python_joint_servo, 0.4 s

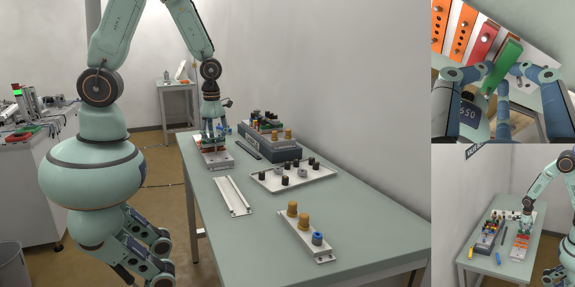R joints 5 14 134 7 25 79, 323 -20 75, 0 4 -100, -1 -100 -4, 22, tips 0 -23 147, 14 9 145, -16 9 145. Torso joints 267. Base. Camera 125 -886 390, 22 91 -35, 97 -25 -4
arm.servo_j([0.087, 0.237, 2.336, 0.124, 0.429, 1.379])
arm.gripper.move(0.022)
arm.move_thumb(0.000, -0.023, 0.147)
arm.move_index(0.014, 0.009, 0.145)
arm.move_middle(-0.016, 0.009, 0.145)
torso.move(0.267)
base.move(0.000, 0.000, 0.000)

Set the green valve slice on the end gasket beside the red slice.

arm.servo_j([0.075, 0.261, 2.341, 0.096, 0.396, 1.423])
arm.gripper.move(0.007)
arm.move_thumb(0.000, -0.014, 0.143)
arm.move_index(0.015, 0.003, 0.144)
arm.move_middle(-0.017, 0.005, 0.144)
